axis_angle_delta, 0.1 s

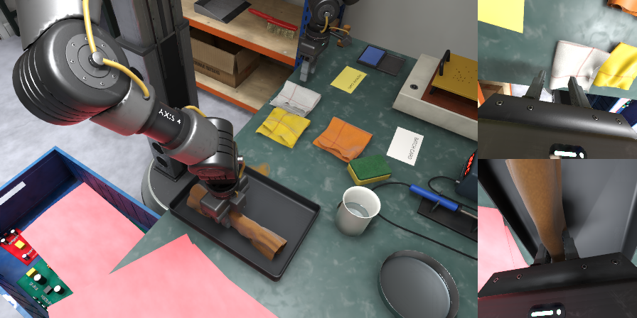R 409 -337 33, 10 1 -99, 4 100 1, 22. L 332 193 75, -1 -7 -100, -1 -100 7, 45. Base. Camera 637 -634 741, -34 51 -79, 83 56 0

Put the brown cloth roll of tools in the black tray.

right position: -0.1 -1.0 -1.0; rotation: -0.98 0.16 -0.11 1.0; gripper: 1.8
left position: 0.1 -0.1 0.0; rotation: 0.74 0.68 0.01 0.1
base: 0.0 0.0 0.0
